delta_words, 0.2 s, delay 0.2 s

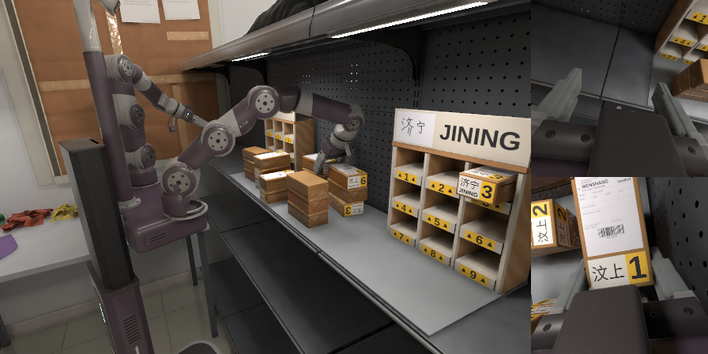R 197 314 1028, -24 83 50, 90 0 43, 73. L -299 194 1436, 71 56 42, 50 1 -87, 94. Base. Camera 423, -2 31 95, 100 6 0

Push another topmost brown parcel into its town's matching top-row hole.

R left 2 up 22 away 1 tipaway 1 close 4 L right 0 B500500500
